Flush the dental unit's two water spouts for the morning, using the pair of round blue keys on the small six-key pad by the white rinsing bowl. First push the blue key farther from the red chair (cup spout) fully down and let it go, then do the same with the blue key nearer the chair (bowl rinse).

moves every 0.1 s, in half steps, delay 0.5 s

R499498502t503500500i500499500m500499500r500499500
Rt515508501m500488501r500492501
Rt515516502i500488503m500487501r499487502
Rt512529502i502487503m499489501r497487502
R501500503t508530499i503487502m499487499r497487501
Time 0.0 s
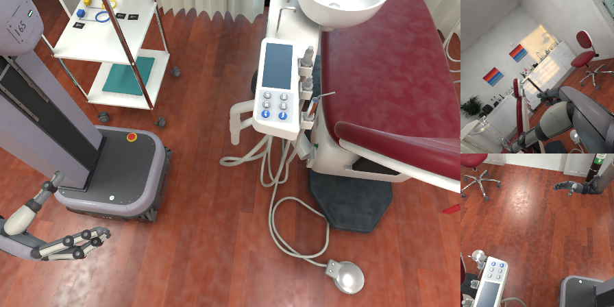C564 R449595280575495566566511426081t513490603i518589604m503590605r489590602e395530299

Rt505532494i501487501m500487498r499487500
Rt504531490i500487500m501487498r501487499
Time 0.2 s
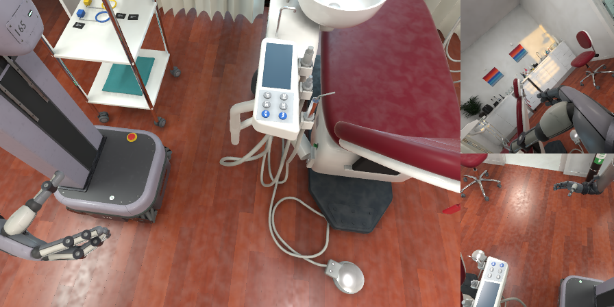C564 R449595280575495566566511426081t518492604i518588604m503586606r489587603e395530299

Rt502529486i499487499m501488497r501487498
Rt500526482i499487498m501488496r501488497
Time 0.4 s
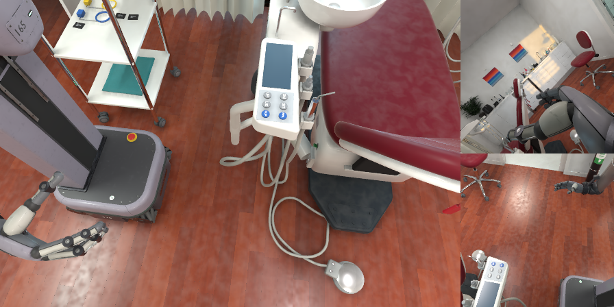C564 R449595280575495566566511426060t527506606i518579607m503577606r488578604e395530299

Rt498523480i499487498m501489496r502488497
Rt497516482i499487497m500489495r502488496
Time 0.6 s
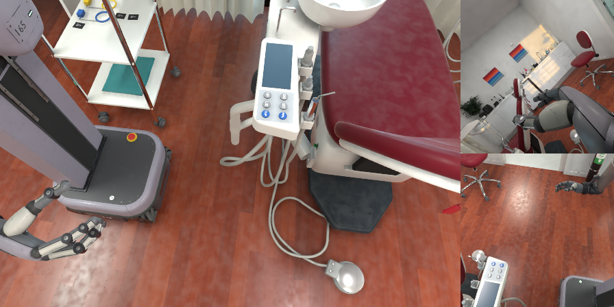C564 R449595280575495566566511426031t532526604i520572608m503568605r487570604e395530299

Ri499488496m500490494r502489495
Rt498504494i499488496m500490494r501489495
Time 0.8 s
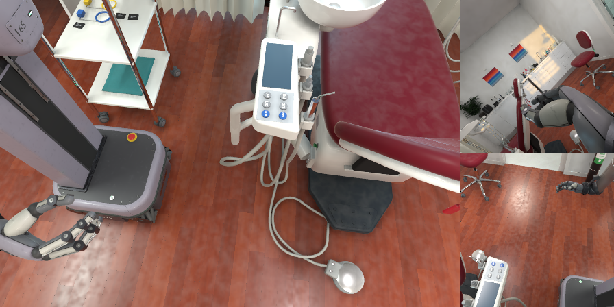C564 R449595280575495566566511426004t533545597i519563607m503561604r488561603e395530299

Ri499491497m500491493r501490494
Rt501502497m500491493r501490493
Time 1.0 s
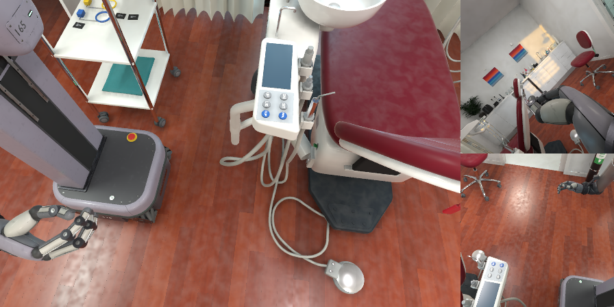C564 R449595280575495566566511426000t533560585i519554606m504553601r488554601e395530298

Rt506501496m500492492r502491493
Rt505501497m500493492r501491492
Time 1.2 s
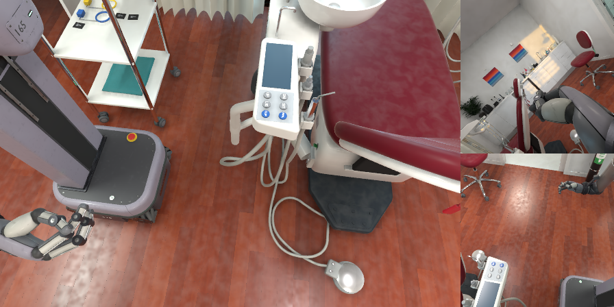C564 R449595280575495566566511426000t531567576i518547604m504546597r490546598e395530298

R501496503m500493491r501492492
R500496504t503501498m500494491r501493491
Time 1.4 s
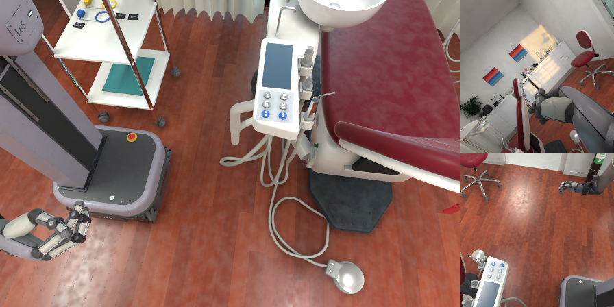C564 R449595280575495566566511426000t531569574i517540602m504540593r490539595e395530298

Rm500495491r501493491
Rt503501498m500495491r501494491
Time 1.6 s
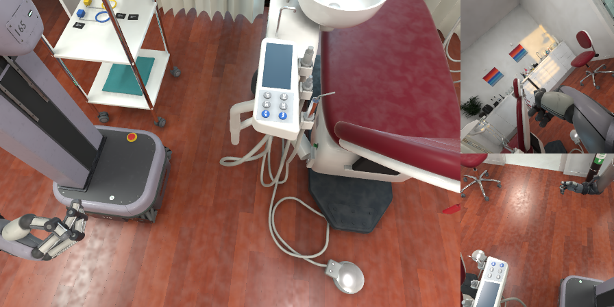C564 R449595280575495566566511426000t534570572i517538601m504535588r491533590e395530298

Rt503501498m501497492r501496492
Rt503501497m501498493r500498494
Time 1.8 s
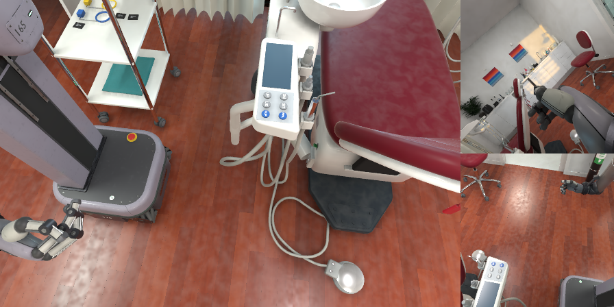C564 R449595280575495566566511426000t536570570i517538601m504530583r492527585e395530299

Rt502501497m500500495r500500495
R504500506497500501500t501501497m500501496r500500496
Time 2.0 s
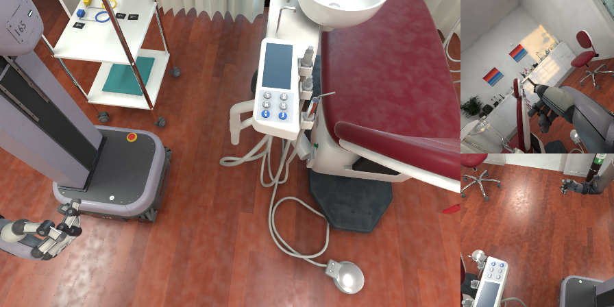C564 R449595281575495566566512426000t538571569i517538601m504527577r493523579e395530299

R516506518491500501500t500499500m500502497r500501496e526500511
R534512536483502504500t496498504m500502497r500501496e546500524
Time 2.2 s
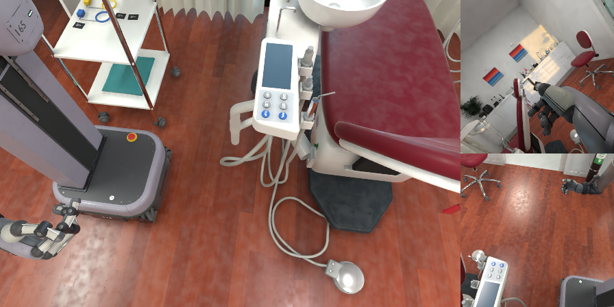C564 R449595281575495566566511426000t540571568i517538601m504524571r493520573e395529299

R557522561472502505500m500502497r500501496e558498538
R574530582462504508500m500502496r500501496
